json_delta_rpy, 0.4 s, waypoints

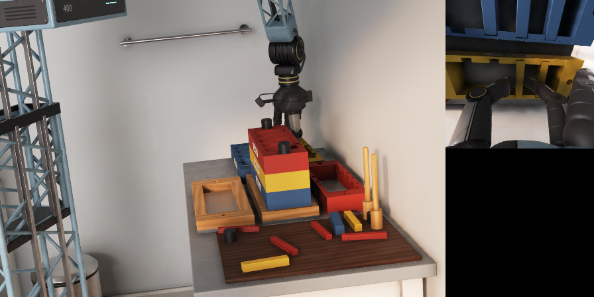R 534 484 56, -2 6 -100, -43 90 6, 13, tips 0 -19 176, 30 114 166, 0 17 178, -30 115 165. Base. Camera 1042 -1423 537, -35 91 -24, 94 33 -9

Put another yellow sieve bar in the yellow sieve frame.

{"arm": {"position": {"x": 0.5, "y": -0.2, "z": -4.4}, "rotation": {"roll": 0.1, "pitch": -0.1, "yaw": 0.0}, "grip": 0.10, "thumb": {"thumb_x": 0.0, "thumb_y": -1.1, "thumb_z": 0.1}, "index": {"index_x": 0.0, "index_y": 0.6, "index_z": 0.3}, "middle": {"middle_x": 0.0, "middle_y": 1.0, "middle_z": 0.0}, "ring": {"ring_x": 0.0, "ring_y": -0.3, "ring_z": 0.2}}}
